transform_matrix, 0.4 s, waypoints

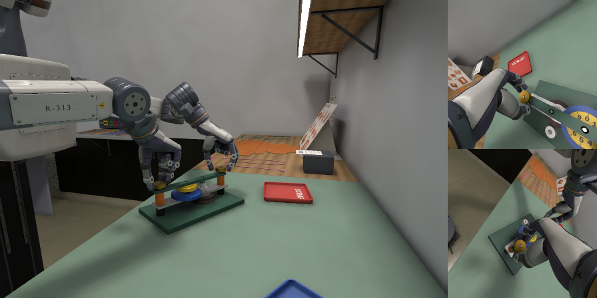R 509 -74 923, 0 -1 -100, 16 99 0, 36, tips 16 22 125, 24 72 125, 7 73 125, -10 42 57, -22 41 52. L 628 87 924, 0 0 -100, -96 -27 0, 36, tips 15 -21 124, 25 -71 125, 7 -73 126, -10 -40 59, -22 -41 53. Base. Camera 781 -603 1121, -20 96 -20, 98 20 0
right matrix: -0.987 0.158 0.003 0.509 0.158 0.987 -0.006 -0.074 -0.004 -0.005 -1.000 0.923; gripper: 0.036; thumb: 0.016 0.022 0.125; index: 0.024 0.072 0.125; middle: 0.007 0.073 0.125; ring: -0.010 0.042 0.057; little: -0.022 0.041 0.052
left matrix: 0.270 -0.963 0.001 0.628 -0.963 -0.270 0.002 0.087 -0.002 -0.001 -1.000 0.924; gripper: 0.036; thumb: 0.015 -0.021 0.124; index: 0.025 -0.071 0.125; middle: 0.007 -0.073 0.126; ring: -0.010 -0.040 0.059; little: -0.022 -0.041 0.053
base: 0.000 0.000 0.000

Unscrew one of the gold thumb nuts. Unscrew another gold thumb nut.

right matrix: -0.651 0.759 -0.002 0.510 0.759 0.651 -0.002 -0.072 -0.001 -0.003 -1.000 0.923; gripper: 0.037; thumb: 0.016 0.020 0.125; index: 0.024 0.073 0.125; middle: 0.007 0.074 0.125; ring: -0.010 0.041 0.064; little: -0.021 0.039 0.058
left matrix: -0.423 -0.906 0.002 0.628 -0.906 0.423 0.000 0.088 -0.001 -0.002 -1.000 0.922; gripper: 0.038; thumb: 0.015 -0.020 0.124; index: 0.024 -0.073 0.125; middle: 0.006 -0.073 0.126; ring: -0.010 -0.040 0.065; little: -0.022 -0.040 0.058
